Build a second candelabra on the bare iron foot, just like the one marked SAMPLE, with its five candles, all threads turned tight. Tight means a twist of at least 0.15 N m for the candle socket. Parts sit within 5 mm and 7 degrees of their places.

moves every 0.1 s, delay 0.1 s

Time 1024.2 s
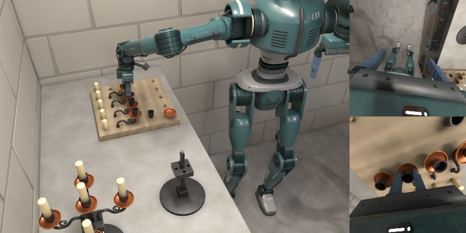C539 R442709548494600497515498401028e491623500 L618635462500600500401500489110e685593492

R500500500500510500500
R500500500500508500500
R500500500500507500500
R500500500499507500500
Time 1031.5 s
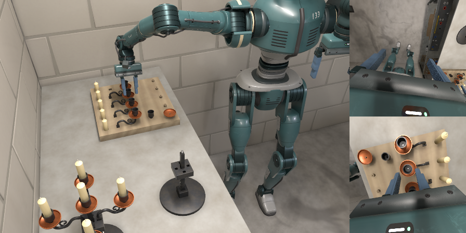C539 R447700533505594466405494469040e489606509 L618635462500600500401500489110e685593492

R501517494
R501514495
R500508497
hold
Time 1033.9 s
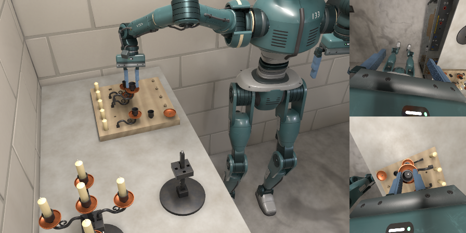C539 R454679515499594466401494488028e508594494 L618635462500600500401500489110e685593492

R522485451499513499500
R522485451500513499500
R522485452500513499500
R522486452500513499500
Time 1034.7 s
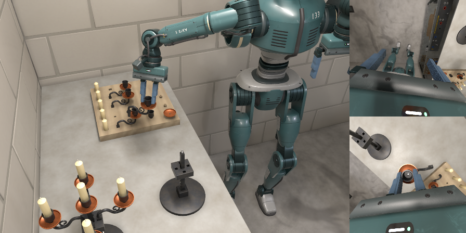C539 R473666472487594468404496528028e551592479 L618635462500600500401500489110e685593492

R523485453499513499500
R523485453500513499500
R523485453500513500500
R523485453499514500500
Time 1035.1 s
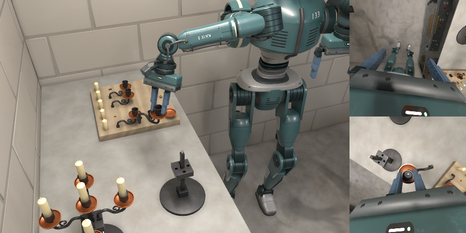C539 R484659451482594471412497546028e567597478 L618635462500600500401500489110e685593492

R523485455499514500500
R523485455499513499500
R524486455499513499500
R523485454499514500500
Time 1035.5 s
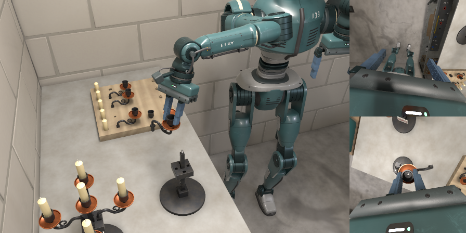C539 R494653430477594475423498564028e574602477 L618635462500600500401500489110e685593492

R524486454499514500500
R524488455499514500500
R523498458499515499500
R521513462498518499500
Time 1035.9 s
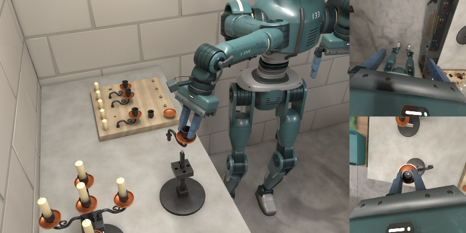C539 R505647410472594480438498578028e571607475 L618635462500600500401500489110e685593492

R515530473498518500500
R508543487499516500500
R503543497499513499500
R500534502499509500500
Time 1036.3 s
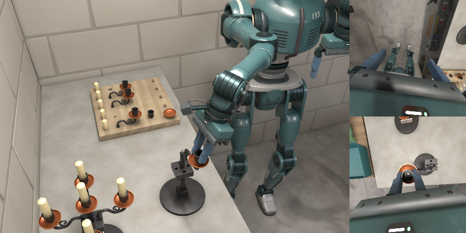C539 R512659398468594487460500592028e564617471 L618635462500600500401500489110e685593492

R499519503500505500500
R500507502500502500500
hold
R500499500
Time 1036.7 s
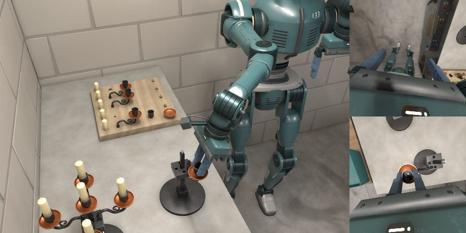C539 R512669398467594489469501595028e565622471 L618635462500600500401500489110e685593492

hold
hold
hold
hold
R494502501
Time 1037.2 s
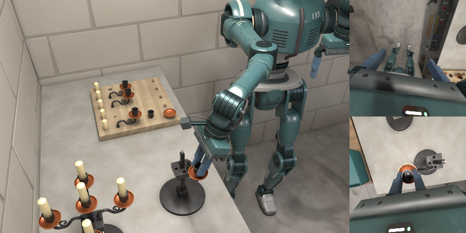C539 R512669398467594489469501595028e564622471 L618635462500600500401500489110e685593492

R489504501500499499500
R492503501
hold
hold
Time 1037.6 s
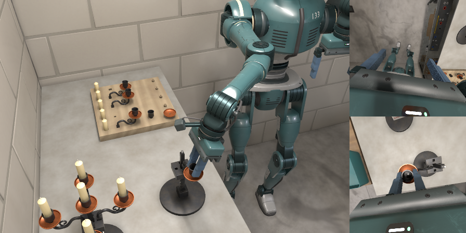C539 R508671399468594488468501595028e562622471 L618635462500600500401500489110e685593492

hold
hold
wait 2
R500500500
R500501500
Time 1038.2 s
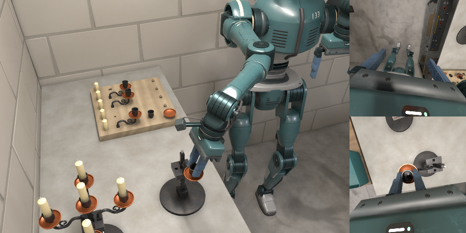C539 R509671399468594488468501595028e562622471 L618635462500600500401500489110e685593492

R500502500
R500502501
R500502501
R500503500
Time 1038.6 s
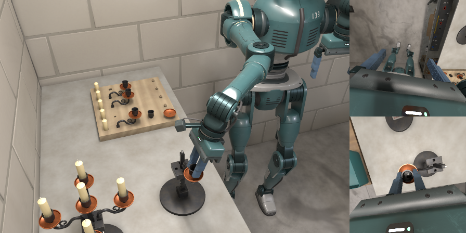C539 R509672399468594488468501595028e563623471 L618635462500600500401500489110e685593492

R500505500
R499507501
R499505501
R500504501
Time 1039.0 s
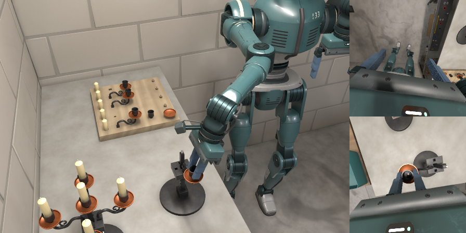C539 R508674399468594488468501595028e563624470 L618635462500600500401500489110e685593492

R501504500
R500504500
R500504500
R500505500
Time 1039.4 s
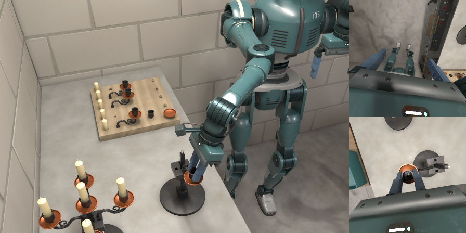C539 R509676399468594488468501595028e563625470 L618635462500600500401500489110e685593492

R500504500
hold
hold
R499502501500500500511
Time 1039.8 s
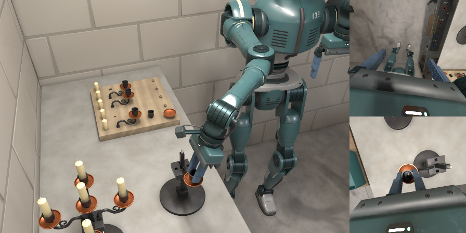C539 R509677399468594488468501595028e563626470 L618635462500600500401500489110e685593492

hold
R500501500
hold
R502496500
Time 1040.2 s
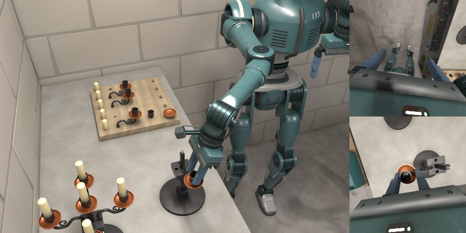C539 R508678399468594489468501595039e563626470 L618635462500600500401500489110e685593492

R505485502
R506473505500501499500
R502466511500504499500
R494470520500509498500
